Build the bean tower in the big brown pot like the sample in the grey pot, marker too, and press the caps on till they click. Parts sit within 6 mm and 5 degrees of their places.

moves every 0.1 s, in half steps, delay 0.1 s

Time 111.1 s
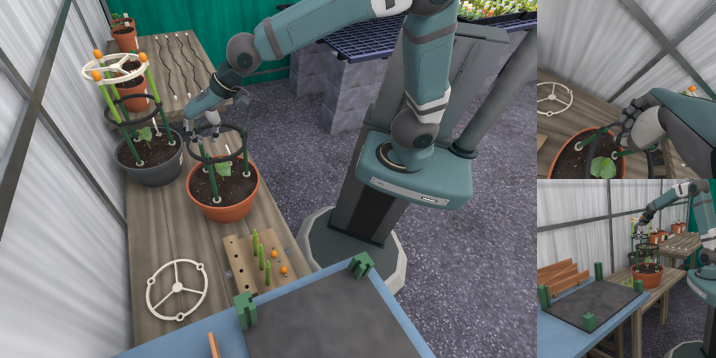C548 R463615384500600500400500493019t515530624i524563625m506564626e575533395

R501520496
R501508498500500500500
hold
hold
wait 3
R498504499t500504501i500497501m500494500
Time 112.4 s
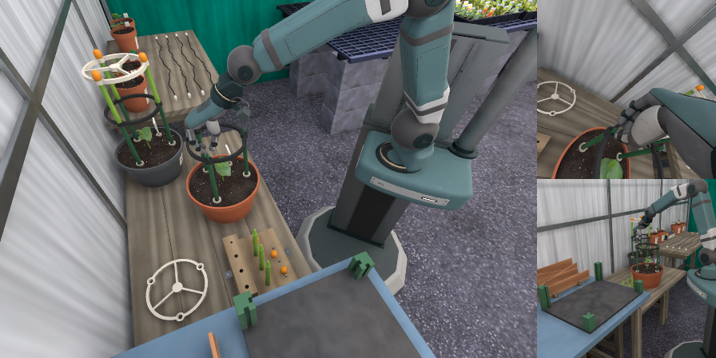C548 R463620382500600500400500492006t515536624i524558625m506557625e573534395

R499514497t500498501i500500501m500502501
R500516500i501502501
R500518500
R500518500
R500518500
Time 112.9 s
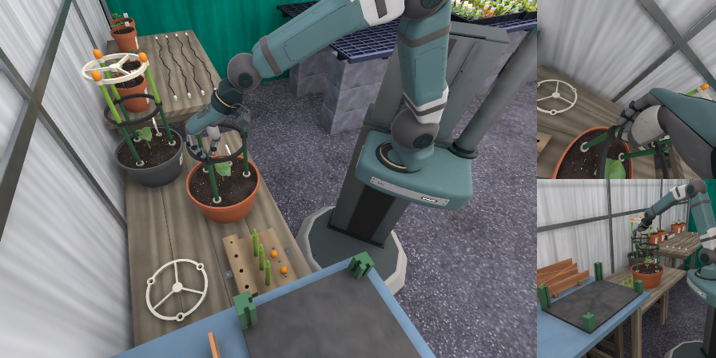C548 R463624382500600500400500492005t515537624i524557625m507557625e572535395

R500518500
R500520500
R500518500
R500510500
hold
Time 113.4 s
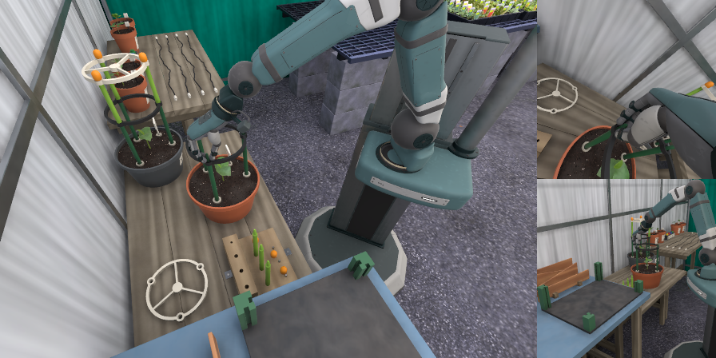C548 R463627382500600500400500492005t515537624i524557625m506557625e570535394

Rt500499500
Rt499499500
R502510501
R501516503t499499500
R499522504m500501500
R499528504t499498500
R499532504499502497500t499498501
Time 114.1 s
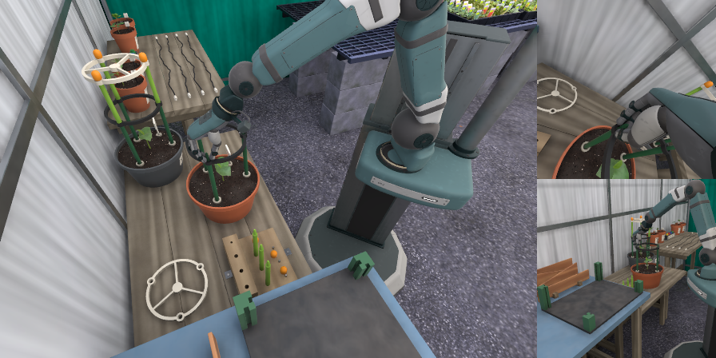C548 R462628382499600500400499492005t515537624i524557625m506557624e569535394

R501532503m500501501
Rt500502500i499497499m500499500
R502528501t501508497i498494498m500496499
R502522501t502513495i498492497m499494498
R502512501t502511496
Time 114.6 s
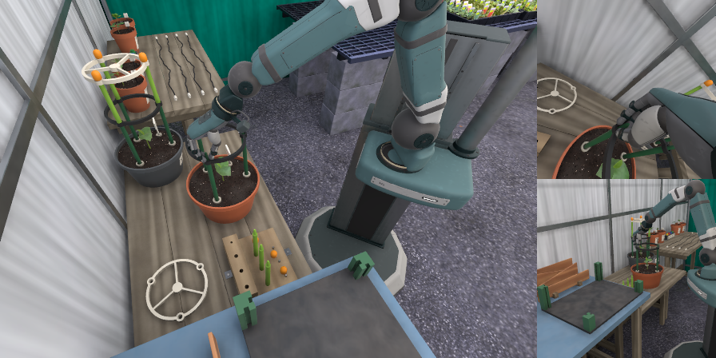C548 R462628383500600500400500493002t515540623i524557625m506555624e569536395

R502504501
R502502501t502510497
Rm500498499
Rt501509497
R500502500t501507498i499493498m501499500
Rt501505498i499494498m501500500
Rt501503499
Rt500501500i499496499m500501500
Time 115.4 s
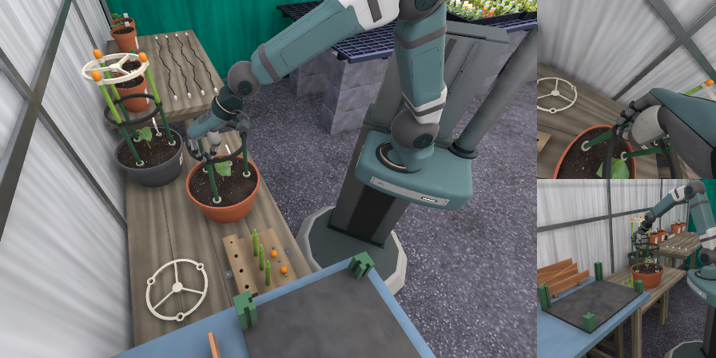C548 R462628383500600500400500493000t515540623i524557625m506555624e569536395

Rt500501500i499497499
Rt500500501m500501501
Rt500499500i499498499m500501501
hold
R500502500i500499500m500500499
R500500500i500501500m500501500
R500498500t500497500i500504500m500504500
R500494500t500495500i500506500m500506500
R500480500t500487501i500513500m500512501
R500464500t500488501i500510500m500511501
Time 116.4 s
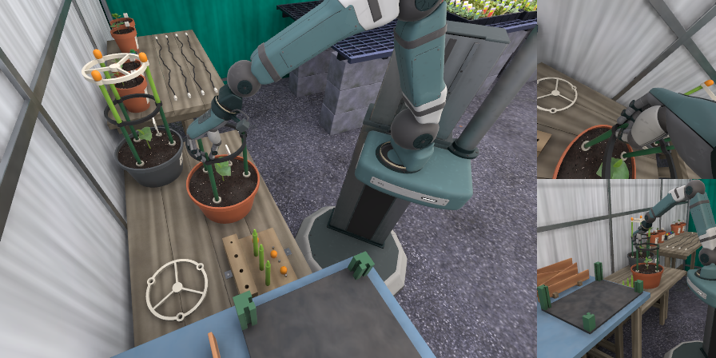C548 R462627383501600500400501493008t515537623i524560625m506559624e570535395

R500452500t500491501
R501448498
R512456489497500501500t500498500
R526466476494502501500
R543484461490504501500t500499500
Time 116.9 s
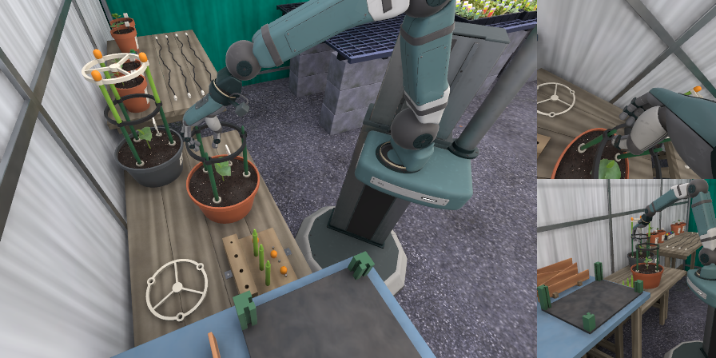C548 R463616382500600499400500493031t515524624i524570625m506570625e575534395

R557504451487508498500
R562538450482512498500
R558570457478518500500
R549594466476524501500
R545604472473526501500
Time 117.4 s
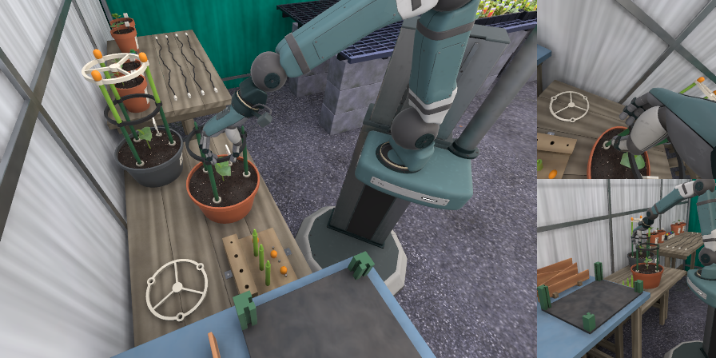C548 R477621371499599486400500502032t515524624i524570625m506570625e584531394

R541606479472528503500
R537606484472528506500
R534606484471526507500
R534608484471524507500
R534610484470522509500
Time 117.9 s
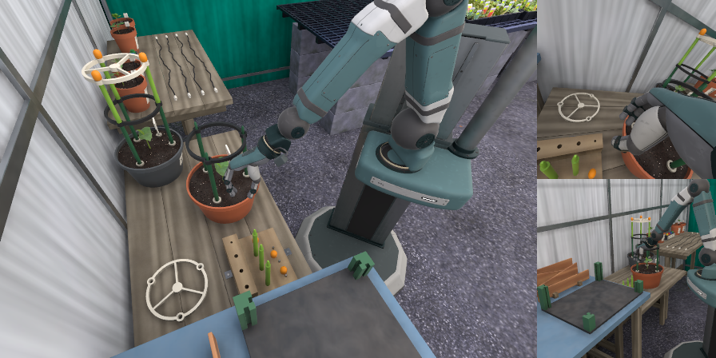C548 R486648365490593463403500525032t515524624i524570625m506570625e576533392

R534612484472520510500
R532612481474514509500
R531606479479510510500
R525590481483506508500
R519570479488502507500
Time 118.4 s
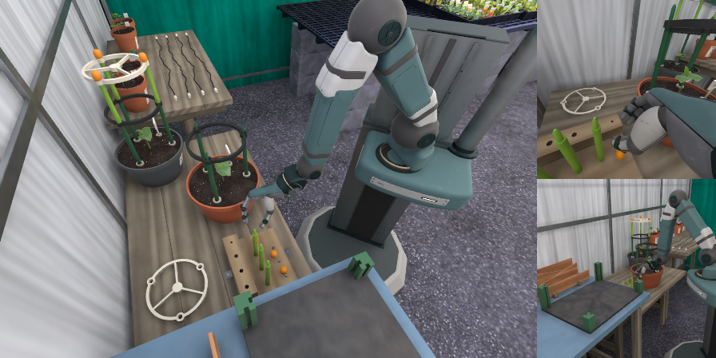C548 R495676360477581446408500540032t515524624i524570625m506570625e549549383

R505544474495498504500
R494526469497494501500
R487516465500492500500
R487512465500492500500
R491506477
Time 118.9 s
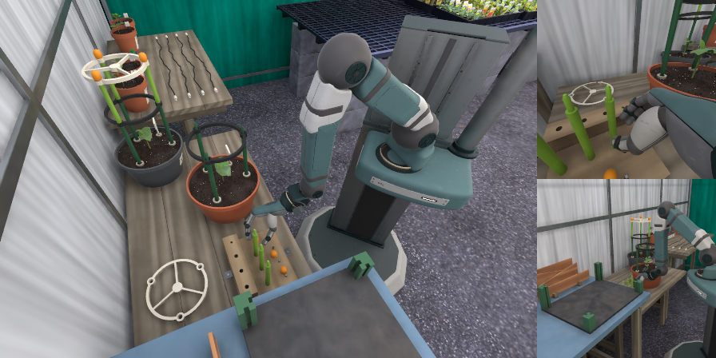C548 R496687353476577441407500538032t515524624i524570625m506570625e539561376

hold
hold
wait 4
R501500498t500505500i500495500m500496500
hold
Rt500505500i500495500m500496500
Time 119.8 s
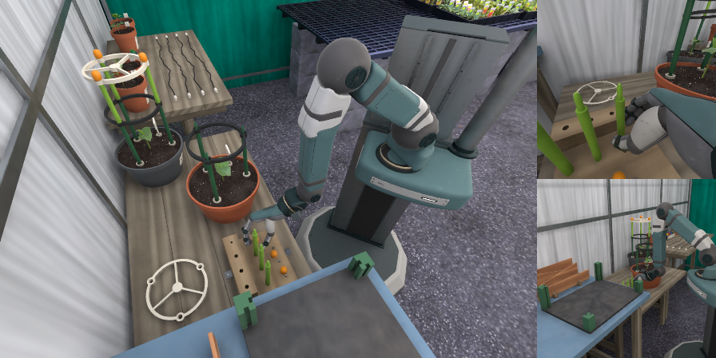C548 R495688349477577440407500536027t515526624i524568625m506568625e539562375

Rt500504500i500495500m500496500
Rt500504500i500495500m500496500
Rt500504500i500495500m500496500
Rt500504500i500495500m500496500
Rt500504500i500495500m500496500
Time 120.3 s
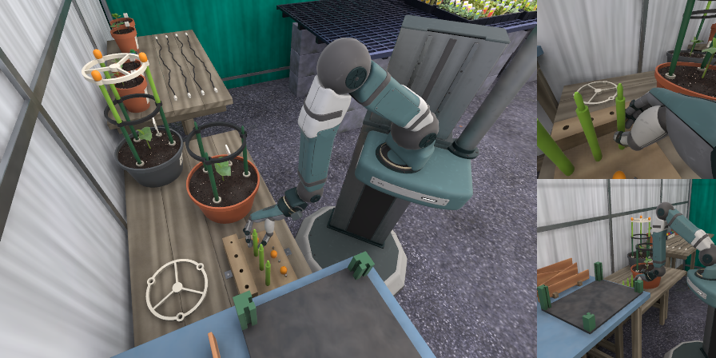C548 R495688349477577440407500536014t515532624i524560625m506562625e539562375

Rt500504500i500495500m500496500
Rt500499500i500499500m500495500
Rm500495500
Rt500503499i499497499m501500500
Rt501510498i499495499m500500499
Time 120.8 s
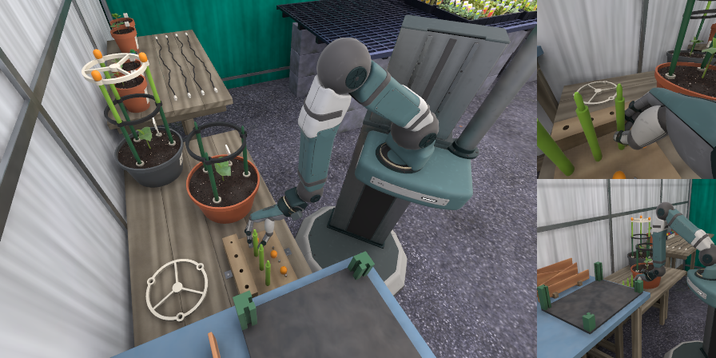C548 R495688349477577440407500536010t515532625i524557626m506556626e539562375

R501496498t501513496i499494498m500498498
R501482498t501511497
R500466500i498493498m500496498
R500452500
R499448502t501510497
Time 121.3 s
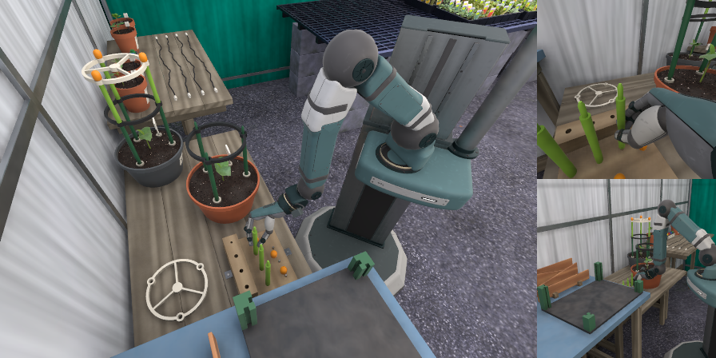C548 R495684349477577440407500536007t515535624i524557626m507557625e541559375

R493448507500502500500
R486446514500504500500t502511497m499495498
R476432525502506501500
R472418532502508501500i499493497
R471404536503508499500t502512496
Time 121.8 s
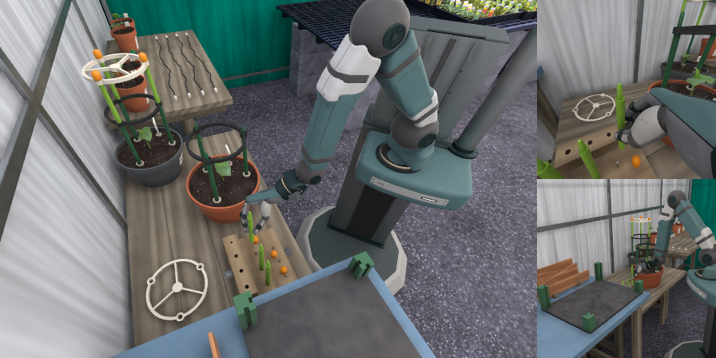C548 R491668353475577441408499539007t515535624i524556626m506557625e553547381

R474398535503508499500
R478394533503506499500
R483394529503506499500t502512496i498492497
R485392526504504501500
R485392526504504501500t502513496
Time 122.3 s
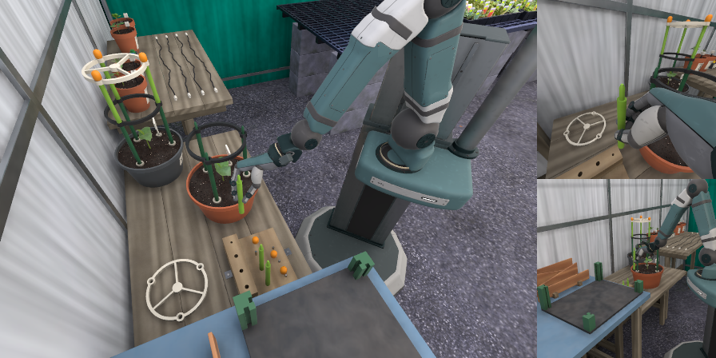C548 R485642361472578445410499545006t515535624i525556626m506557625e576533391

R477396530503506499500m500495498
R467400535503508499500
R455408542503508499500
R446414548504510501500
R441420552503510499500
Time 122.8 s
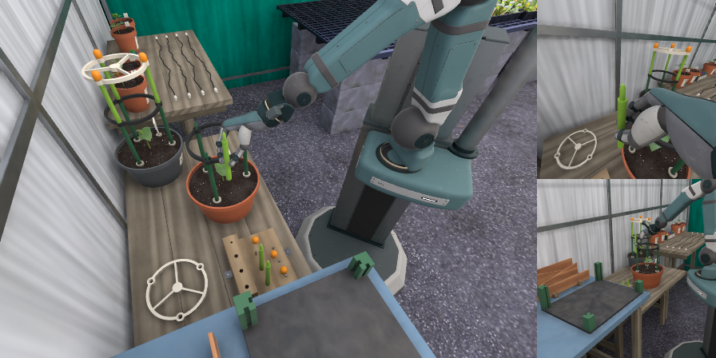C548 R477616370469580449413498550006t515535624i525556626m506557625e593529396

R440428551502510501500
R444440547502510501500
R453454541502508501500
R468478529
R482500519502504501500
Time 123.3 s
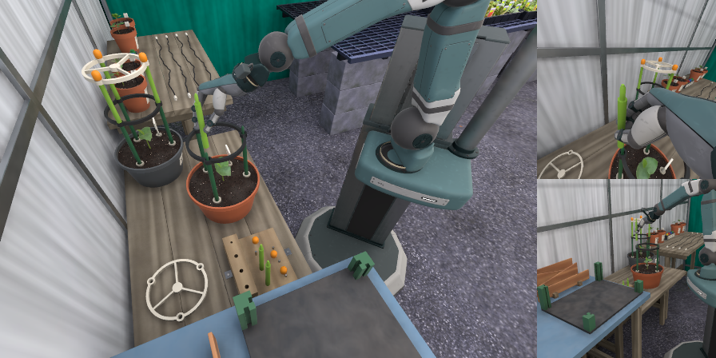C548 R463600381465581453417497556006t515535624i525556626m506557625e590530396

R493520510
R498530503
R500522500
hold
hold
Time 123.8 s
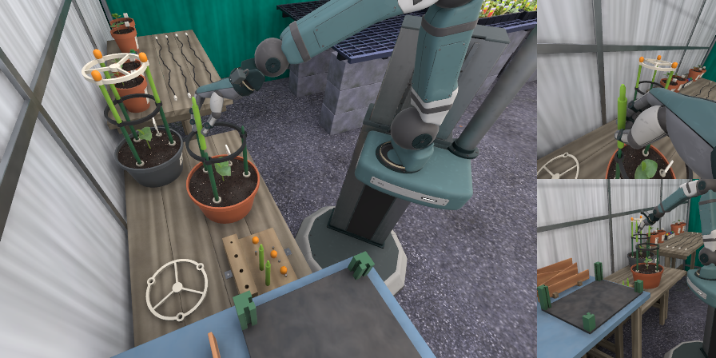C548 R462605383464581453418497557006t515535624i525556626m506557625e587530397

Rt503513496m499494497
hold
hold
R500500500500500500500
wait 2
R500504500497502501500
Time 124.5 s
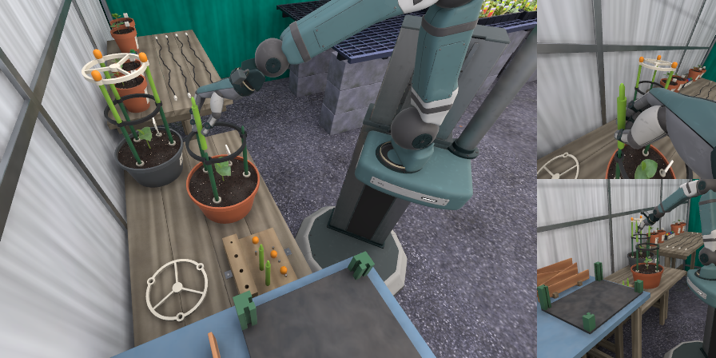C548 R462605383464581453418497557006t515535624i525556626m506557625e587530397

R502508501494504501500
R502510501493506500500
R502510501494506501500
R502514501
R502520501
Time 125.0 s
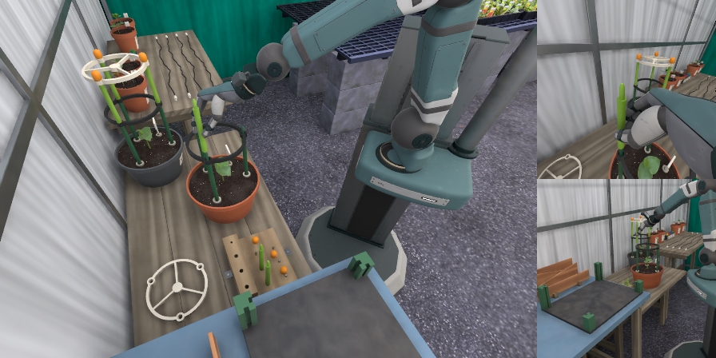C548 R462607383462579451420499560006t515535624i525556626m506557625e587530397

R500524500500500500500
R500528500
R502528501i497491497m500495498
R503526502
R502516501
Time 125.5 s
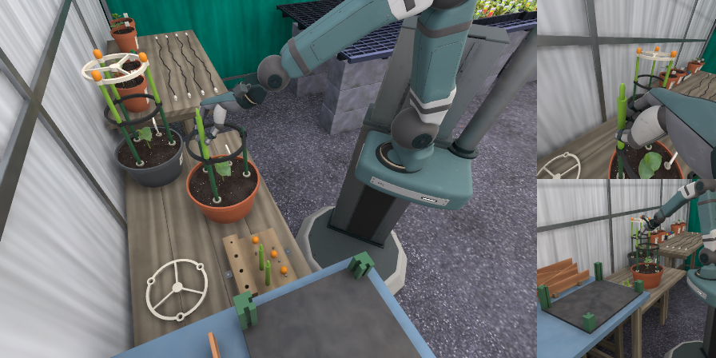C548 R463614383462579451420499560006t515535624i524556626m506557625e584531396

R500506500
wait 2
Rt501507498i499495498m500498499
R502500501t499500500i500499500m500499500
R502500504t500498500i500502500m500502500
R504498505500502500500t500496500i500504500m500505500
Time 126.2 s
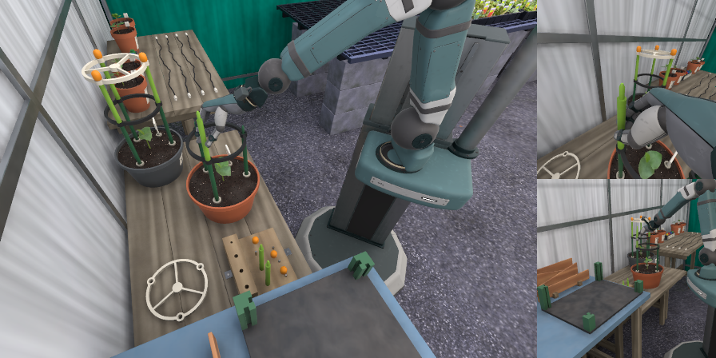C548 R463615384462579451420499560008t515534625i524557626m506557625e583531396

R508492513t500490500i501513500m500511500
R516484520500504500500t500489500i500514499m500512500
R521480526500506500500t500493499i499509499m500508500
R527478525500506500500t500498500i499503500
R535484512
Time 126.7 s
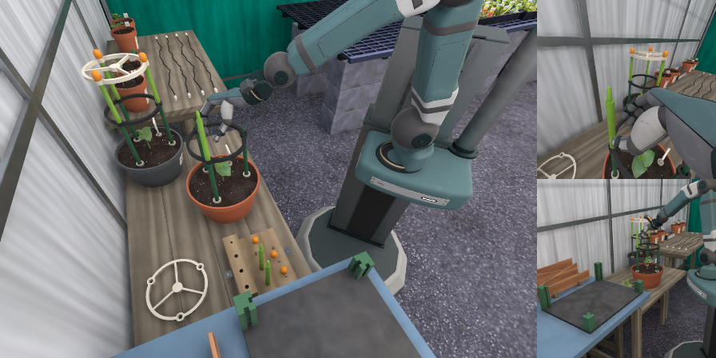C548 R466612388460578452422499563033t515523624i524571625m506570625e587530397

R549490494500500500500i500499500
R560500471500494500500
R565512450501488498500
R552536433501484498500
R534560424501480498500
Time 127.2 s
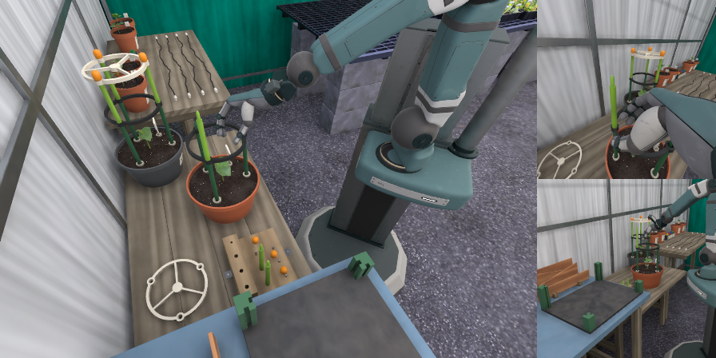C548 R480612382462579451419499559032t515523625i524570625m506570625e600529397

R518580423502480497500
R512590428502482497500
R511596437501484498500
R511598445500486500500
R514602450498490499500
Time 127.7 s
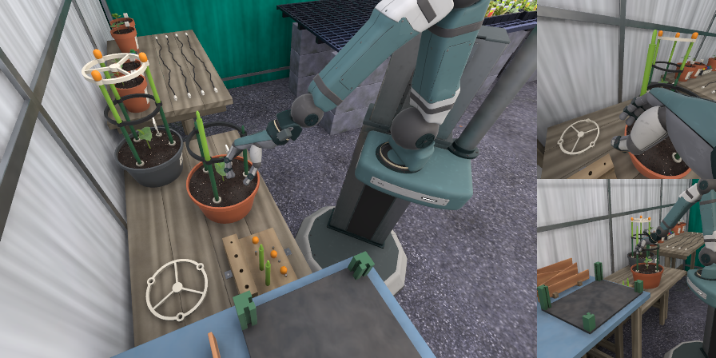C548 R485633365472580447411499546032t515523625i524570625m506570625e589530395

R519602453497490501500
R526604457496492502500
R528604461494492501500
R532604463494492501500
R533602465494492501500
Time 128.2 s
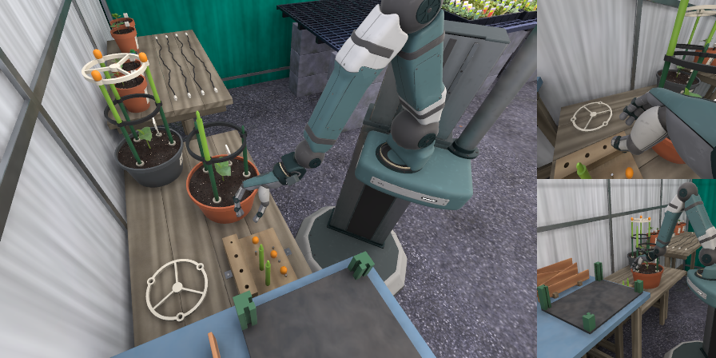C548 R491660354476578443408500539032t515523625i524570625m506570625e565538386

R538598465497492501500
R538594468497492501500
R532578473497492501500
R526560476498492499500
R512536474500492500500
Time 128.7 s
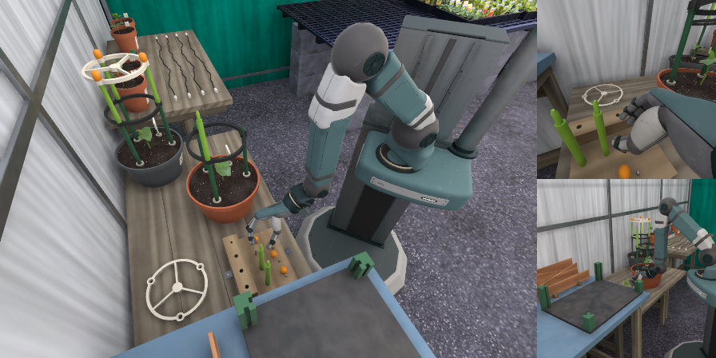C548 R499683346479577439405500532032t515523625i524570625m506570625e545556375

R501522467500492500500
R493514464500492500500
R492510466500494500500
R493504478500496500500
hold
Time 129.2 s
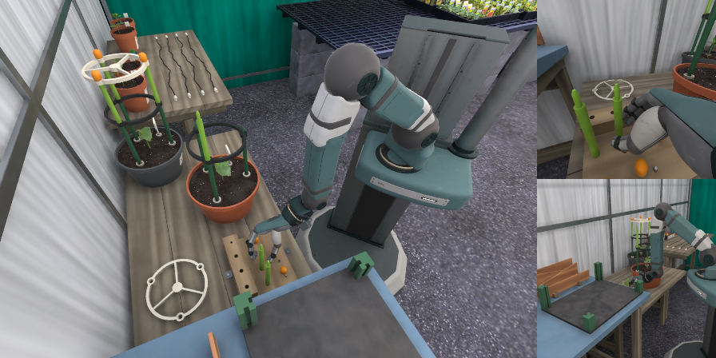C548 R499688338483577438403500526032t515523625i524570625m506570625e541562369

hold
R501500498
hold
R500500500
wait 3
Rt500506500i500495500m500496500
hold
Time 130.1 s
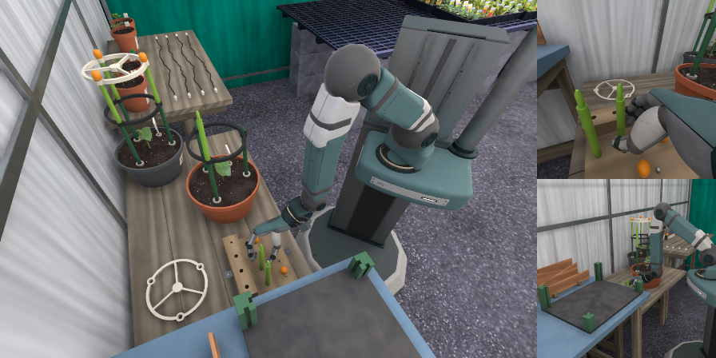C548 R499688338483577438403500526032t515523625i524570625m506570625e541562368

Rt500506500i500495500m500496500
Rt500505500i500495500m500496500
Rt500505500i500495500m500496500
Rt500505500i500495500m500496500
Rt500505500i500495500m500496500
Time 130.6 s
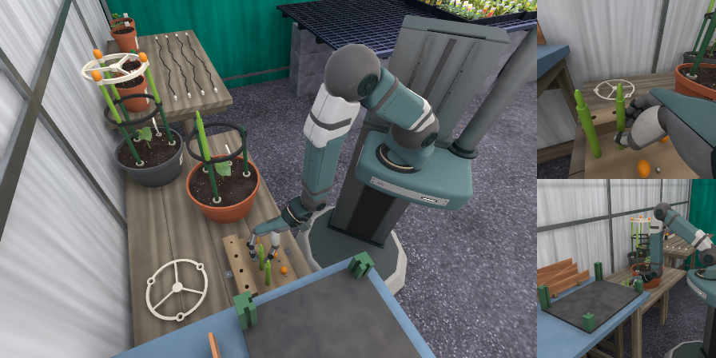C548 R499688338483577438403500526016t515532625i524562625m506564625e541562368

Rt500505500i500495500m500496500
Rt500500499i500499499m500496500
Rt500500499i500500499m500496500
Rm500496500
Rt500504499i500498500m501500500
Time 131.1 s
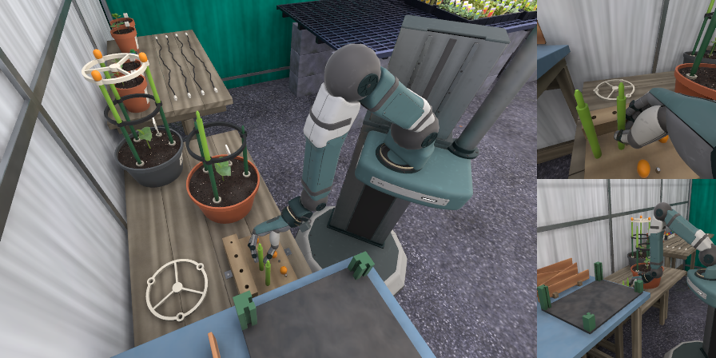C548 R499688338483577438403500526010t515534625i524559625m506558625e541562368

Rt501510498i499496499m500499499
hold
Ri499496499m500497498
Rt501509497i499495498m500496497
Ri499494498m500496498
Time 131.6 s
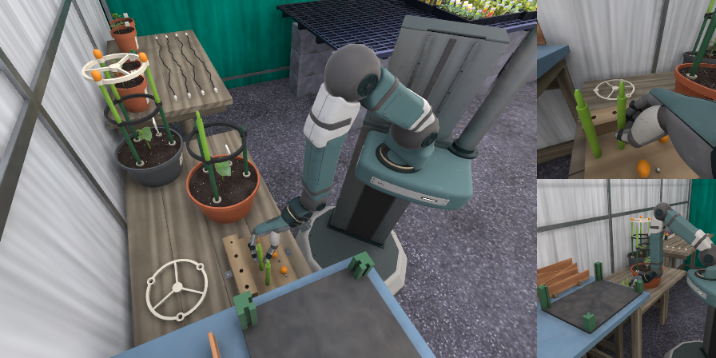C548 R499688338483577438403500526008t515536624i524559625m506558625e541562368

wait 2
Rt501509497
Rt501510497m499496498
hold
Rm500495498
Ri499494498
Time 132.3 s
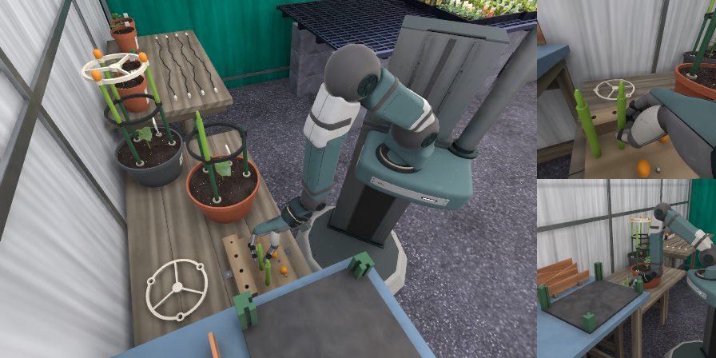C548 R499688338483577438403500526007t515536624i524559625m506558625e541562368

Rt501511497
hold
R501488498
R501472498t502511496i498493498
R500456500
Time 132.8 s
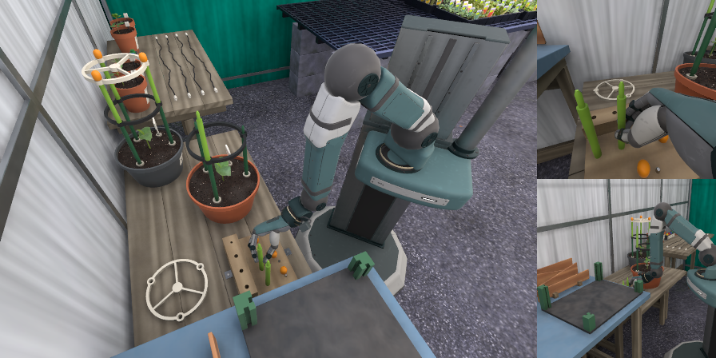C548 R499687338484577438403500526007t515536624i524559625m507558625e542561368

R500446500t502512496
R490440501
R477436502500502500500
R463428504500504500500
R451414508500506500500
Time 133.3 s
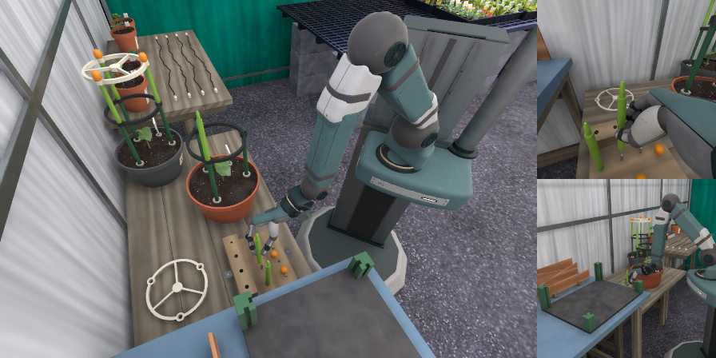C548 R497674338483577438404500526007t515536624i524558625m507558625e552550374

R445404511502506501500
R441398513502506501500
R440400515503506499500
R441400516503508499500
R442400519502508501500
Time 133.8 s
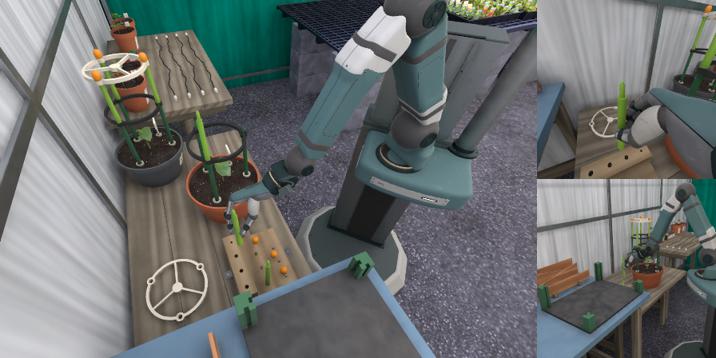C548 R483650341480577440405499531007t515536624i524558625m507558625e567538383

R441400523502508501500
R442400526502508501500
R442402529502508501500
R445404533503508499500
R443404539503508499500
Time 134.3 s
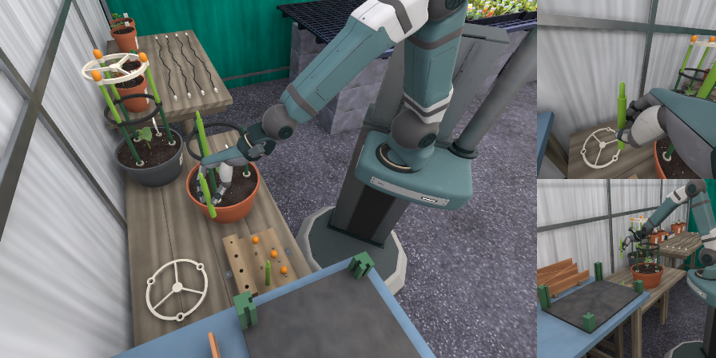C548 R468624346476578443407499538007t515536624i524558625m507558625e576533389

R446406548502510501500
R449410555502512501500
R456416567502512501500
R459424579502514501500
R466436590502516501500
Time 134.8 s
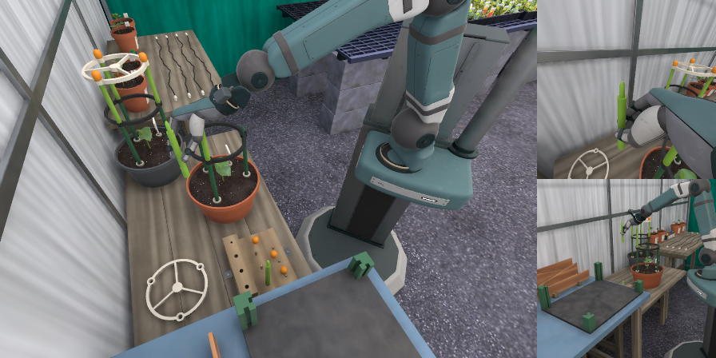C548 R455601359471579446411498546007t515536624i524558625m507558625e579532392

R473450602503518499500
R482466610503520499500
R490480616502520501500
R496494618502520501500
R499506620503520499500
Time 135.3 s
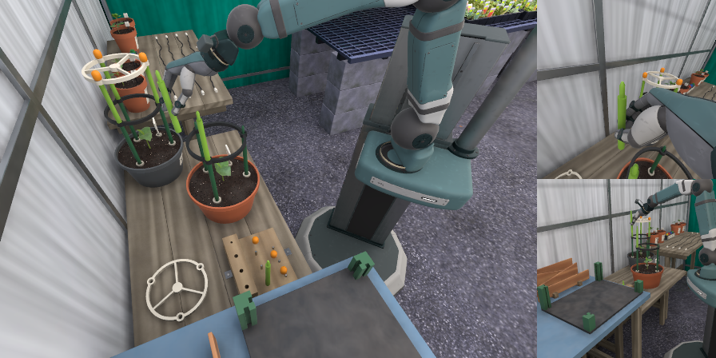C548 R448589384463580453419498559007t515536624i524558625m507558625e579532397

R500518618503520499500
R504530613502520501500
R504542594502518501500
R502554566501512498500
R501556539501506498500
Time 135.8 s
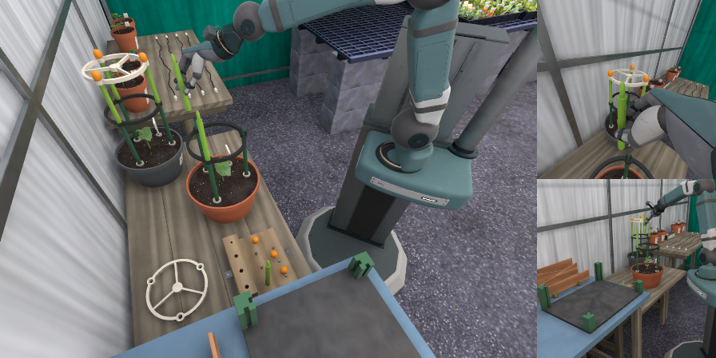C548 R448594412455580461431497572007t515536624i524558625m507558625e578532401

R501550517
R501534506
R502516501
hold
hold
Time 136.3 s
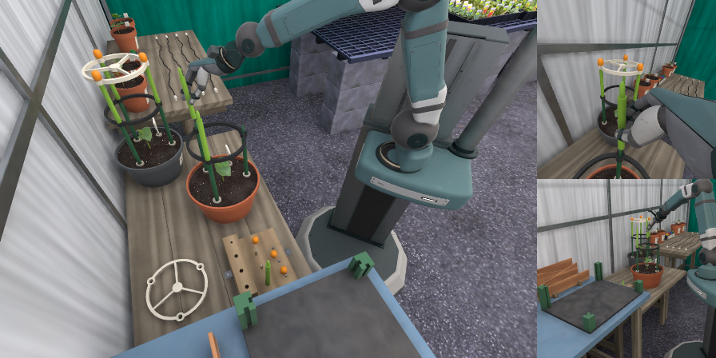C548 R448605417455581462433497574007t515536624i524558625m507558625e575534402

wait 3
R500500500
hold
hold
R502502501498502503500
R504506501497504505500t502511497m499494498
R504508501497504508500
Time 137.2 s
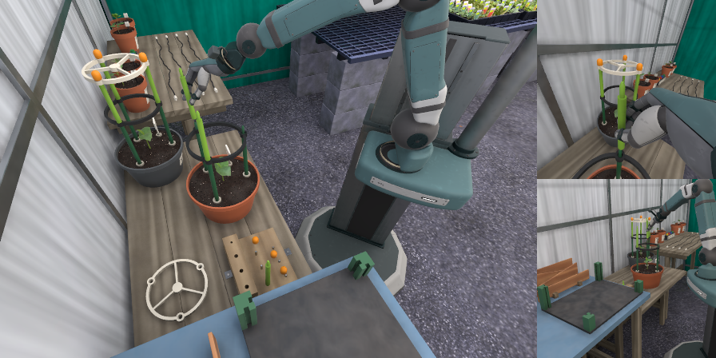C548 R449605417453580462433496574007t515536624i524558625m507558625e575534402

R503506499497504508500
R502512501
R502520501
R500526500
R500528500
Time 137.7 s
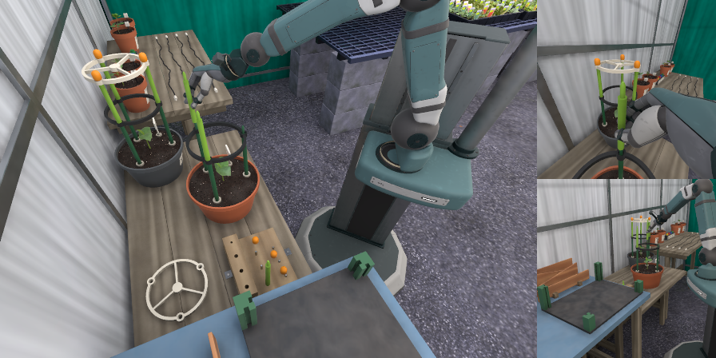C548 R449609417450577462435495576007t515536624i523558625m506557625e575534402

R500528500
R500526500
R500516500
hold
hold
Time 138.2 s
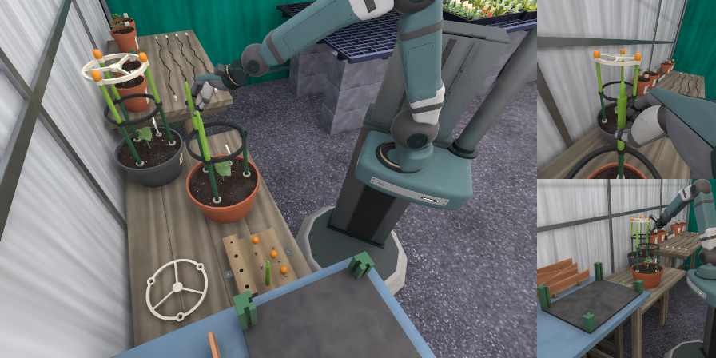C548 R449615417450577462435495576007t515536624i523558625m506557625e572535403

hold
R501500503t501506498i500496499m500498499
R501498503t499500500i500499500m500499500
R501498503t500498500i500502500m500502500
R502496504t500496500i500504500m500504500
R509490511500502500500t500490500i500511500m500511500
R518484519500504500500t500489500i500510500m500511500
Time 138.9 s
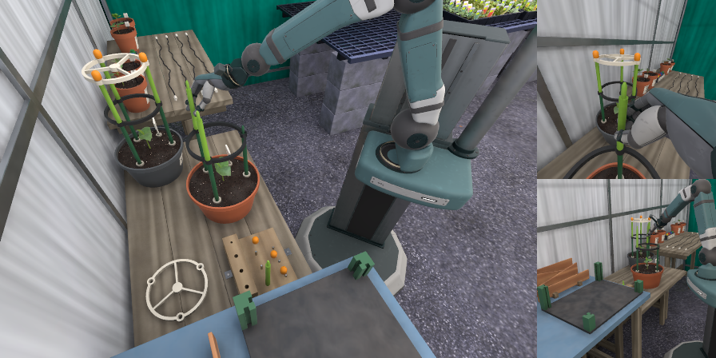C548 R449614418450578462435495576012t515533625i524560626m506559625e572535403

R530476530500508500500t500493500
R540472534500508500500
R559472516500506500500
R574476490
R577484453500494500500
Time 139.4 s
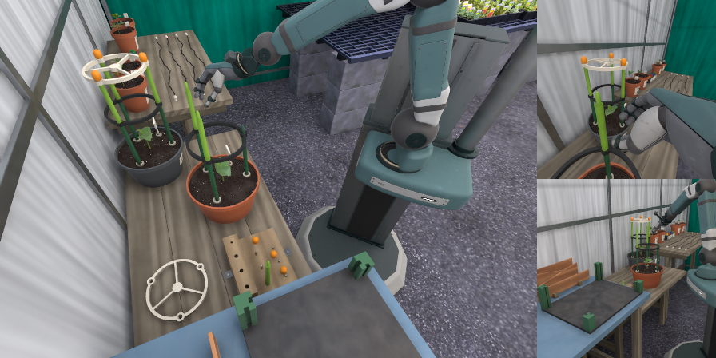C548 R458608424447577465439495579032t515523625i524570626m506570625e582532402

R569492426499488497500
R553502406499482497500
R540510397499478497500
R529522392499476497500
R521532389501474496500
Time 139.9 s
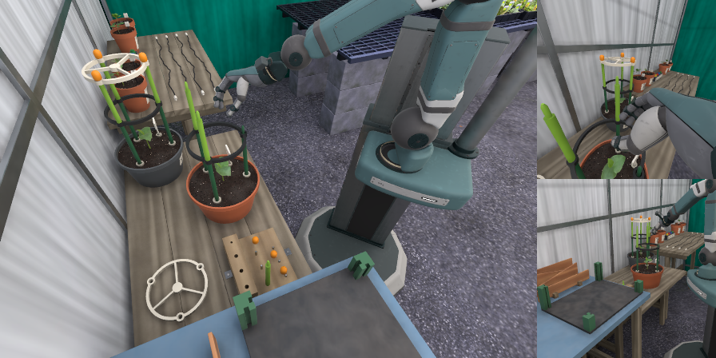C548 R474607406452578459431495572032t515523625i524570626m506570625e599529398

R517542391501474496500
R516550393499474497500
R516558397498476499500
R516566400498478499500
R519574407499478497500
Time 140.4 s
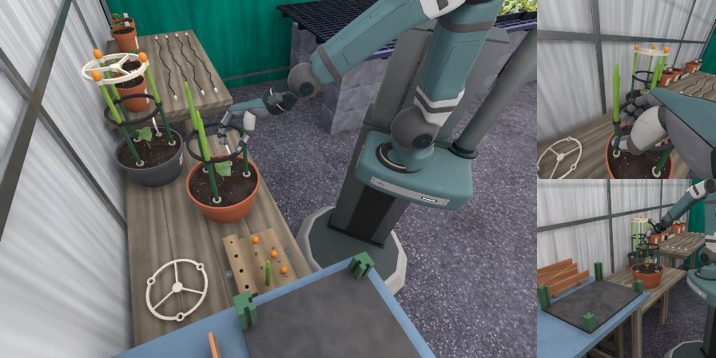C548 R480618380463579451418497556032t515523625i524570626m506570625e597529397

R522578413498480499500
R524582420498482499500
R527586424497484501500
R529590431496486499500
R532590435496486499500
